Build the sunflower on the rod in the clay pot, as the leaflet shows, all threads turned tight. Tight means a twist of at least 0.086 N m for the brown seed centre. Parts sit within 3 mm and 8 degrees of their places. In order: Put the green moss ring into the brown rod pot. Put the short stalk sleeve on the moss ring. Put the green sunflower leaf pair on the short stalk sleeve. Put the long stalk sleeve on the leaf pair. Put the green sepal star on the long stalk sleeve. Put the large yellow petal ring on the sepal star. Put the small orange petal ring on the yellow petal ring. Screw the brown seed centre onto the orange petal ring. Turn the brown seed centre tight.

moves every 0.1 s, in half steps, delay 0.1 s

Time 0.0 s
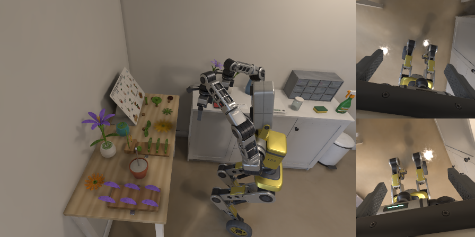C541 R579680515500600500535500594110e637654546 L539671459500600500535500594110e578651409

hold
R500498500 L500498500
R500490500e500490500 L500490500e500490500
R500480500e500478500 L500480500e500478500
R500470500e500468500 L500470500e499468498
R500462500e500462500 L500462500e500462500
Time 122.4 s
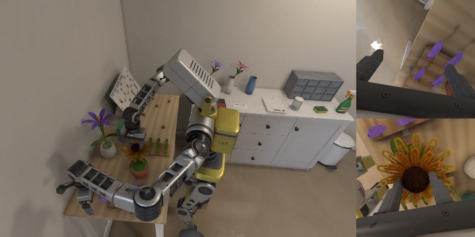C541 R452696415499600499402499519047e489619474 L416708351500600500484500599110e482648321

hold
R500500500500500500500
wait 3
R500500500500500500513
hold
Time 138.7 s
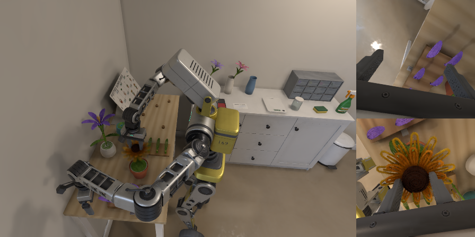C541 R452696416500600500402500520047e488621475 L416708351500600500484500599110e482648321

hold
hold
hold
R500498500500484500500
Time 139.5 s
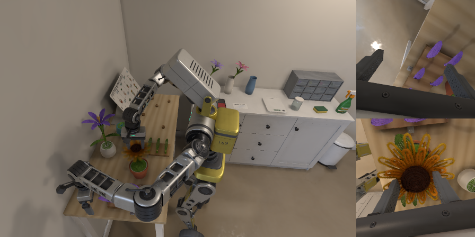C541 R452697416500600499401500483059e486623477 L416708351500600500484500599110e482648321

R500500500500394500500
R500500500500394500500
R500500500500394500500
R500500500500392500500
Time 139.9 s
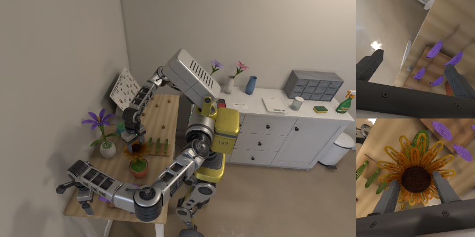C541 R452696416500600500443500418059e483628480 L416708351500600500484500599110e482648321

R500500500500392500500
R500500500500394500500
R500500500500394500500
R500500500500394500500e495512503
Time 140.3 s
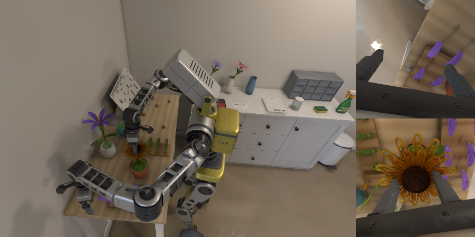C541 R452696416501600500518500402059e481633481 L416708351500600500484500599110e482648321

R500500500500392500500
R500500500498392500500
R500500500498392500500
R500500500500394500500
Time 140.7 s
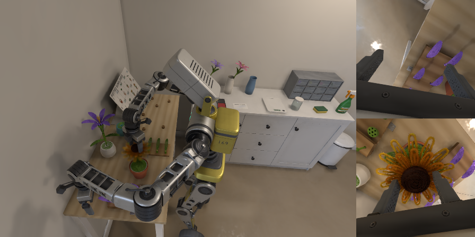C541 R452696416500600500583500444059e479636482 L416708351500600500484500599110e482648321

R500500498500394500500
R500500500500394500500
R500500500500392500500
R500500500500392500500
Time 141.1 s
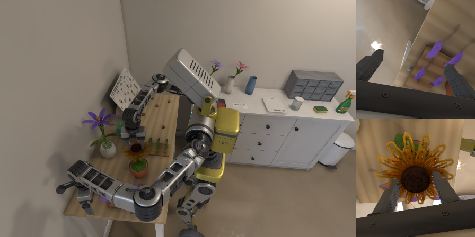C541 R452696416500600500598500519059e478640483 L416708351500600500484500599110e482648321

R500500500500394500500
R500500500500394500500
R500500500500392500500
R500500500500392500500
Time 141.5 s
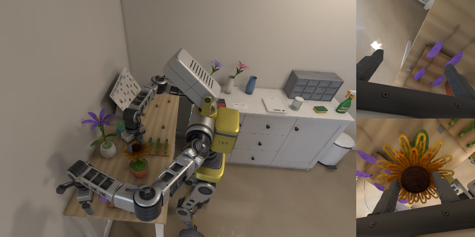C541 R452696416500600500556500583059e477643483 L416708351500600500484500599110e482648321

R500500500500394500500
R500500500500394500500
R500500500500392500500
R500500500500392500500
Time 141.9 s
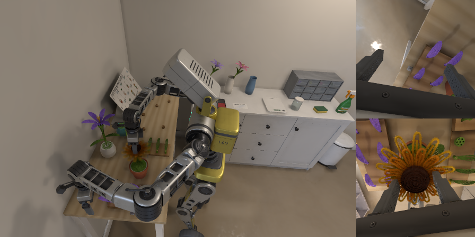C541 R452696416500600500480500598059e477645483 L416708351500600500484500599110e482648321

R500500500500394500500
R500500500500410500500
R500500500500450500500
R500500500500484500500
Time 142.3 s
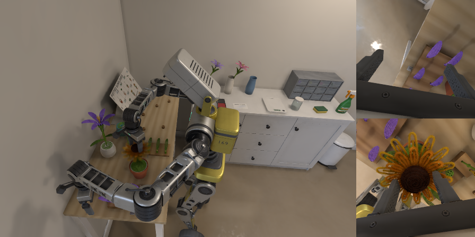C541 R452696416500600500419500559059e476647483 L416708351500600500484500599110e482648321

hold
hold
R500500498500500500487
hold
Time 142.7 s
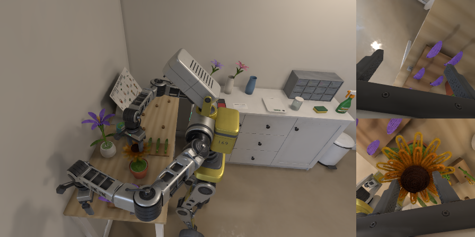C541 R452696416500600500415500552051e476647483 L416708351500600500484500599110e482648321

R500500500
hold
hold
hold
R500500500500518500500
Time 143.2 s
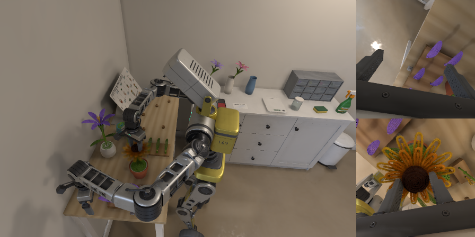C541 R452696416500600500415500552047e476647483 L416708351500600500484500599110e482648321

R500500500500558500500
R500500500500592500500
R500500500500604500500e504482501
R500500500500606500500
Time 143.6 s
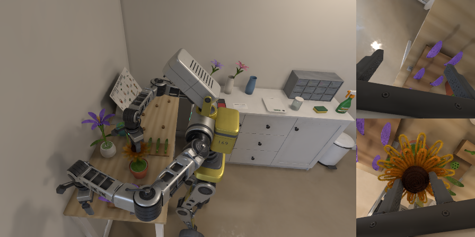C541 R452696416500600500448500585048e476647483 L416708351500600500484500599110e482648321

R500500500500608500500
R500500500500608500500
R500500500500606500500
R500500500500606500500
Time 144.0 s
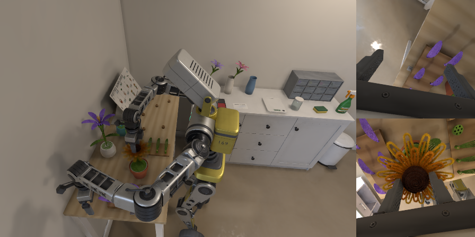C541 R452696416500600500524500597048e477644483 L416708351500600500484500599110e482648321

R500500500500608500500
R500500500500608500500
R500500500500606500500
R500500500500606500500
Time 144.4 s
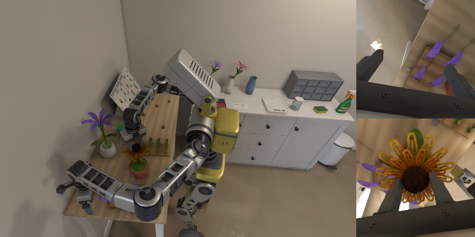C541 R452696416500600500586500551048e478641483 L416708351500600500484500599110e482648321

R500500500500608500500
R500500500500608500500
R500500500500606500500
R500500500500606500500
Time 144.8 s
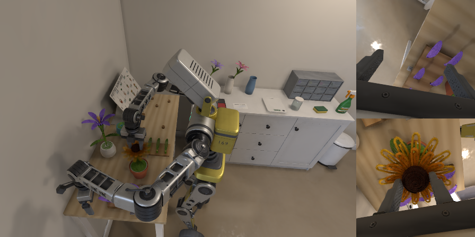C541 R452696416500600500597500475048e479639483 L416708351500600500484500599110e482648321

R500500500500608500500
R500500500500608500500
R500500500500606500500
R500500500500606500500
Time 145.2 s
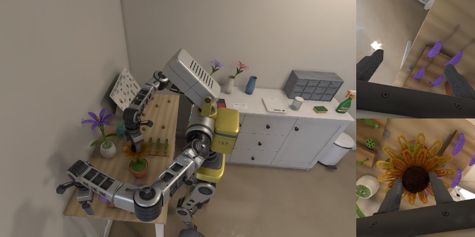C541 R452696416500600500550500414047e480635482 L416708351500600500484500599110e482648321

R500500500500608498500e510476491
R500500500500608498500
R500500500500606500500
R500500500500606500500
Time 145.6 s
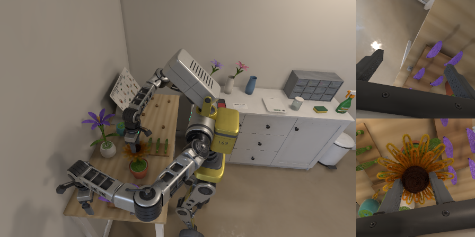C541 R452696416500600500474500403048e482631481 L416708351500600500484500599110e482648321

R500500500500608500500
R500500500500608500500
R500500500500606500500
R500500500500606500500
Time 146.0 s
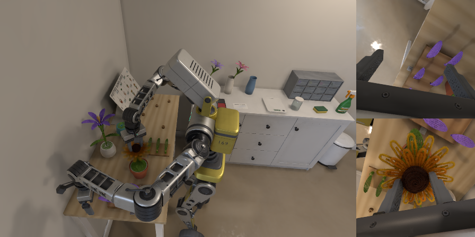C541 R452697415500600499413500450047e484626479 L416708351500600500484500599110e482648321

R500500500500606500500
R500500500500590500500
R500500500500550500500
R500500500500516500500
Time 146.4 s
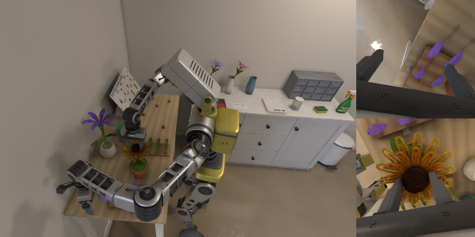C541 R452697415499600500401500517048e487622476 L416708351500600500484500599110e482648321

hold
hold
R500500500500500500512
hold
hold
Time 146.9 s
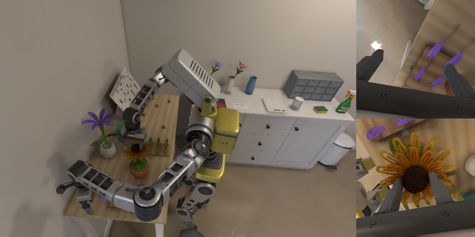C541 R452697415499600500402500520056e487622476 L416708351500600500484500599110e482648321

hold
R500500500500482500500
R500500500502442500500
R500500500502410500500
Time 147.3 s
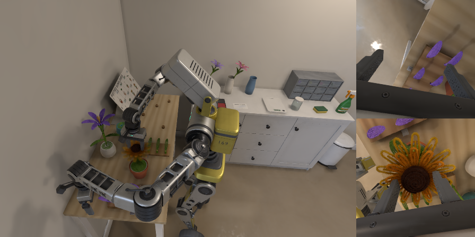C541 R452697415499600500401500515060e487622476 L416708351500600500484500599110e482648321

R500500500500396500500
R500500500500392500500
R500500502500392500500
R500500500500394500500
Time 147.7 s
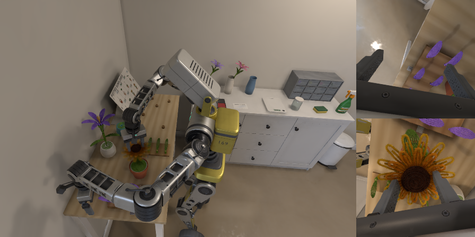C541 R452697415500600500416500446060e484626479 L416708351500600500484500599110e482648321

R500500500500394500500
R500500500500394500500
R500500500500392500500
R500500500500392500500
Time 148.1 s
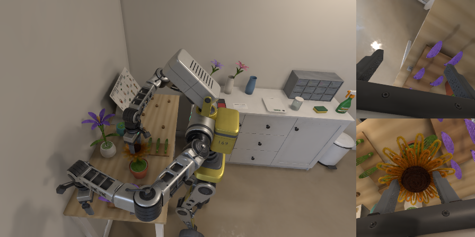C541 R452696416500600500479500402060e482631481 L416708351500600500484500599110e482648321

R500500500500394500500
R500500500500394500500
R500500500500392500500
R500500500500392500500
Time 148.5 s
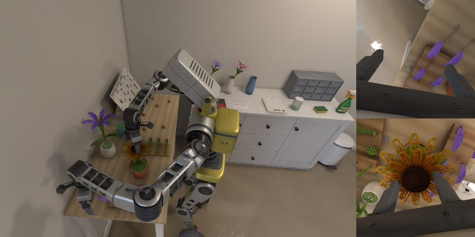C541 R452696416500600500555500416060e480636482 L416708351500600500484500599110e482648321

R500500500500394500500
R500500500500394500500
R500500500500392500500e496510501
R500500500500392500500
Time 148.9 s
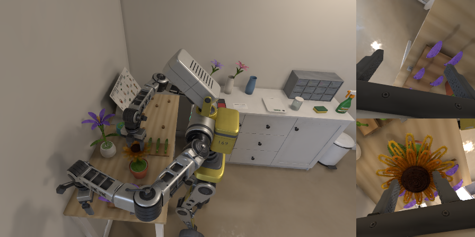C541 R452696416500600500598500480060e478639483 L416708351500600500484500599110e482648321

R500500500500394500500
R500500500500394500500
R500500500500392500500
R500500500500392500500
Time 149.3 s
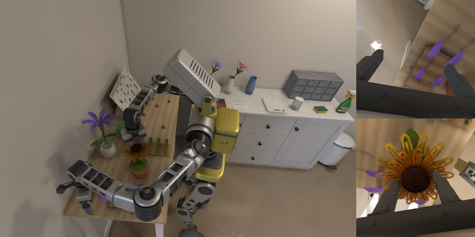C541 R452696416500600500583500555060e478642483 L416708351500600500484500599110e482648321

R500500500500394500500
R500500500500394500500
R500500500500392500500
R500500500500392500500
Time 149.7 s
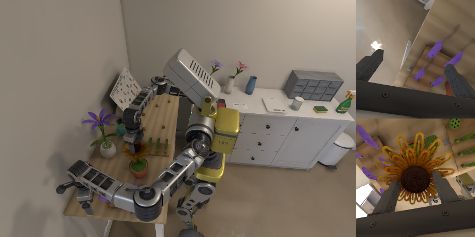C541 R452696416500600500519500598060e477644483 L416708351500600500484500599110e482648321

R500500500500392500500
R500500500500394500500
R500500500500394500500
R500500500500410500500
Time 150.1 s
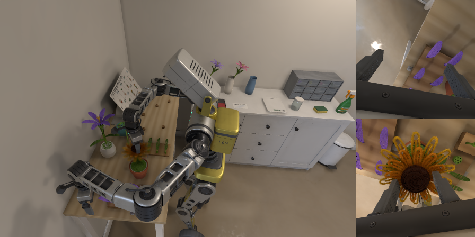C541 R452696416500600500444500583060e476647484 L416708351500600500484500599110e482648321

R500500500500450500500
R500500498500484502500
hold
R500500500500500500500
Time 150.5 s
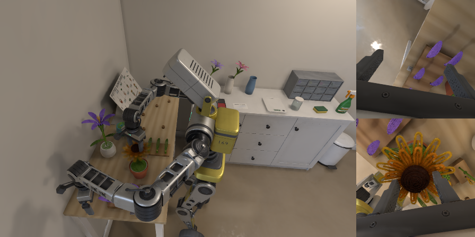C541 R452696416500600500415500552060e476648484 L416708351500600500484500599110e482648321

hold
hold
R500498500500500500497
hold
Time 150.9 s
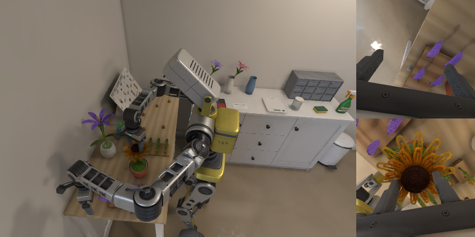C541 R452696416500600500415500552060e476648484 L416708351500600500484500599110e482648321

R500500500500500500497
R500500500500500500497
R500500500500500500497
R500500500500500500497
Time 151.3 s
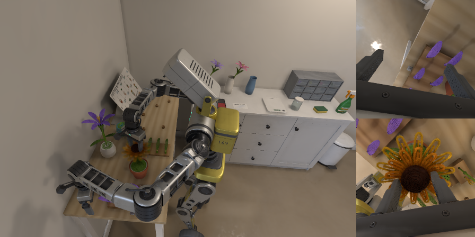C541 R452696416500600500415500552052e476648484 L416708351500600500484500599110e482648321

R500500500500500500497
hold
R500500500500500500497
hold
R500500500500500500497
hold
R500502500
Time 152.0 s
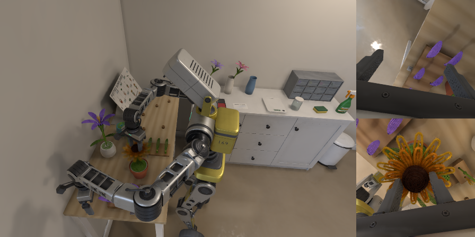C541 R452696416500600500415500552048e476647484 L416708351500600500484500599110e482648321

R500504500500500500497
R500506500500514500500
R500506500500548500500
R500506500500576500500
R500506500500588500497
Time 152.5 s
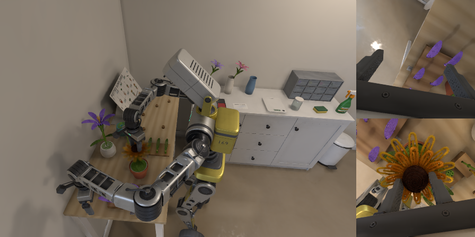C541 R452696416499600500428500570046e476647484 L416708351500600500484500599110e482648321

R500506500500590498500
R500506500500590498500
R500506500500590500500e501490498
R500506500500590500500
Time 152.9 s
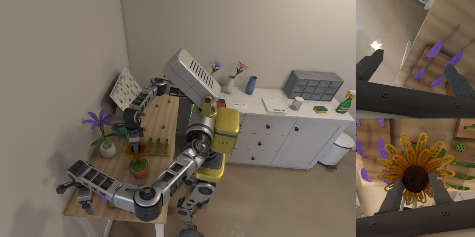C541 R452696416500600500485500599046e477646484 L416708351500600500484500599110e482648321

R500506500500590500500
R500506500500590498500
R500506500500590498500
R500506500500590500500
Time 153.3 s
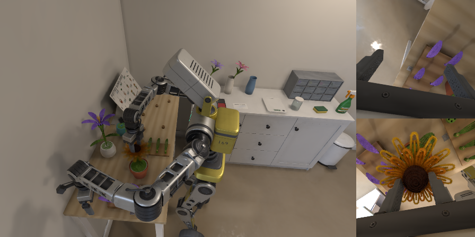C541 R452696415500600500549500587046e477644483 L416708351500600500484500599110e482648321

R500506502502590500500
R500506502500590500500
R500506502500590500500
R500506502500590500500e503484497
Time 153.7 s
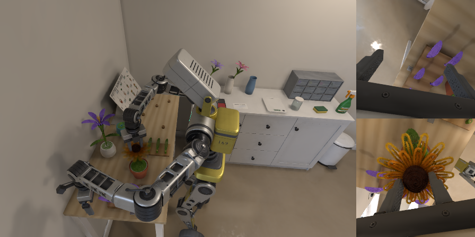C541 R452696415500600500592500539046e478642483 L416708351500600500484500599110e482648321

R500506500500590498500
R500506502500590498500
R500506502502590500500
R500504502502590500500
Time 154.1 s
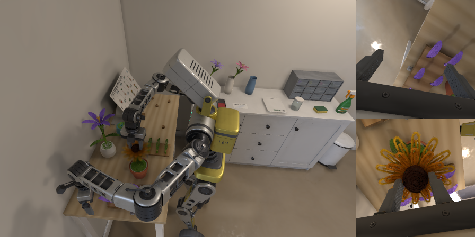C541 R452696415500600499597500475046e478639483 L416708351500600500484500599110e482648321

R500504502500590500500
R500504502500590500500
R500504500501590498500
R500504500501592498500
